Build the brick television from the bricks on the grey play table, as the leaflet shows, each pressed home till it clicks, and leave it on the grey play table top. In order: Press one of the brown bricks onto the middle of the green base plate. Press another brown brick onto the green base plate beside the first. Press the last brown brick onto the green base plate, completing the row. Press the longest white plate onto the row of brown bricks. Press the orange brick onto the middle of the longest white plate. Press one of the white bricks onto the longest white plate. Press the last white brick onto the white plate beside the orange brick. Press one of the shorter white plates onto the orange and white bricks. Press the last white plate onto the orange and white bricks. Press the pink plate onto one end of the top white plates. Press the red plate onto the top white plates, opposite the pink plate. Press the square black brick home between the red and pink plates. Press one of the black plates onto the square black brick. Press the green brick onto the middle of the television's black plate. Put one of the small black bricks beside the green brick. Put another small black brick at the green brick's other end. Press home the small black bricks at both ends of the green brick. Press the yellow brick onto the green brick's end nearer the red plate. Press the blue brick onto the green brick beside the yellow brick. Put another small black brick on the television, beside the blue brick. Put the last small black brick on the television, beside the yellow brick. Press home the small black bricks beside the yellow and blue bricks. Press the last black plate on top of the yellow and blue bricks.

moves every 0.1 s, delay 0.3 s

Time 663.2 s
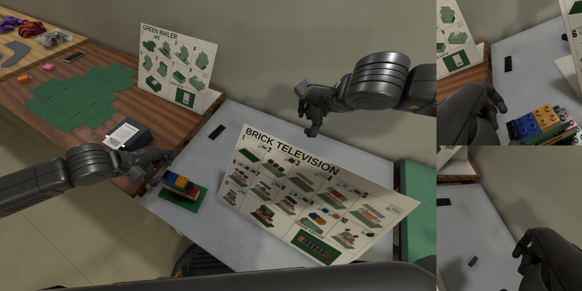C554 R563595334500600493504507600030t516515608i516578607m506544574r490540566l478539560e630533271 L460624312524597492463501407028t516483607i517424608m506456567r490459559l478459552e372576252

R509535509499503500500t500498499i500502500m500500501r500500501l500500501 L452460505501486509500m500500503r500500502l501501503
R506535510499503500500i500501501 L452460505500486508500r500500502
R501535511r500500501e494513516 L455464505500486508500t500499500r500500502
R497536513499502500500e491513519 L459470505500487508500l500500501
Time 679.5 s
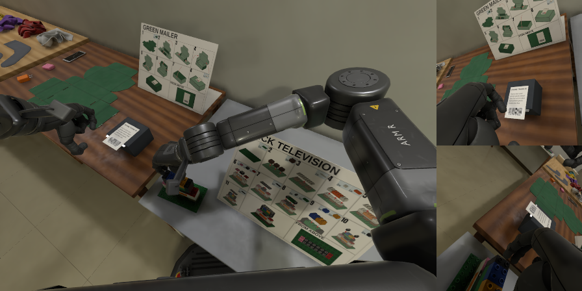C554 R468621309497600501407497538046t515516625i524577626m507577625r490540566l479539560e568557317 L421589317501600500507500400028t516483607i517424608m506456574r490460566l479461559e366555239

R506479502500506500500
R513470506500510500500
R521471510500514500500
R528476514500517499500
R530480517500519499500
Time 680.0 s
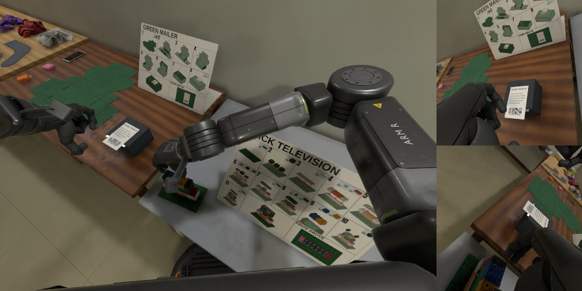C554 R469617310497600501409497541046t515516624i524577626m507577625r490540566l479539560e569555317 L421589317501600500507500400028t516483607i517424608m506456574r490460566l479461559e366555239

R530483519500518500500 L508503505500498499500
R529485520499517500500 L519510515500493496500
R529485522499517499500 L531518526499488494500
R528485524500517499500 L540524534500486493500e521527558
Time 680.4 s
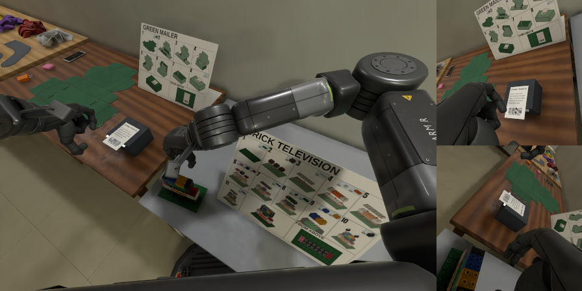C554 R478607315498600502420497560046t515516624i524577626m507577625r490540566l479539560e576549316 L421589317501600500507500400028t516483607i517424608m506456574r490460566l479461559e366555239

R527486525500516500500 L546527537500485493500
R526486525500515500500 L547528538501486493500
R526485525500515500500 L547530537501487493500
R526485525500515499500 L547532537502487493500
